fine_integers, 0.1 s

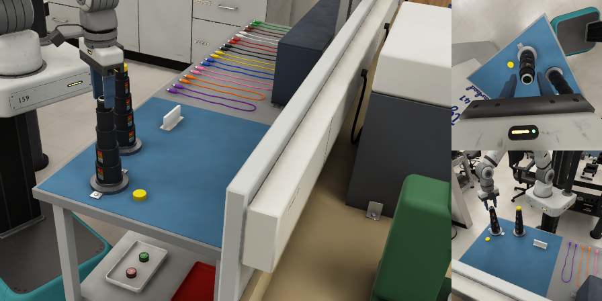R 536 -35 227, 1 -1 -100, -99 15 -1, 43. Base. Camera 1400 -607 732, -56 64 -52, 72 69 6
53566,-3475,22715,20441,-23849,139,4304,0,0,0

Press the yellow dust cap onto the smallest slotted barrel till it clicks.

54005,-3837,24921,22112,-22311,134,4304,-7,0,0
